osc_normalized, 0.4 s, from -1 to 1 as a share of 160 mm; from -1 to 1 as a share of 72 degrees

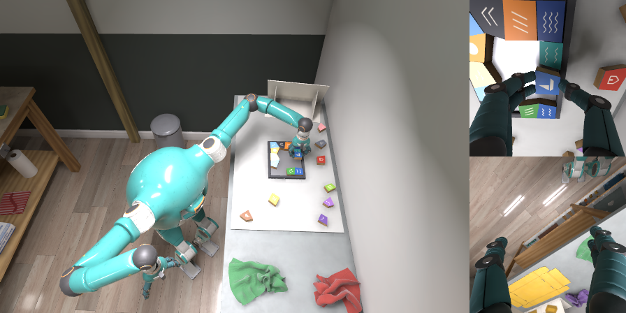R 333 -341 260, 0 0 -100, 0 100 0, 126, tips 0 -75 146, 12 74 147, -12 74 147. L 372 582 68, 0 0 -100, 82 57 0, 32, tips 0 25 145, 12 -25 146, -12 -25 146. Base. Camera 756 -408 1412, -39 46 -80, 78 62 -2

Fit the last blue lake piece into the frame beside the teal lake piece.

[0.000, 0.000, 0.000, 0.000, 0.000, 0.000, -1.00, 0.000, 0.000, 0.000, 0.000, 0.000, 0.000, 0.000, 0.000, 0.000, 0.002, 0.013, -0.114, 0.000, 0.000, 0.000, 0.71, 0.000, 0.000, 0.000, 0.000, 0.000, 0.000, 0.000, 0.000, 0.000, 0.000, 0.000, 0.000]
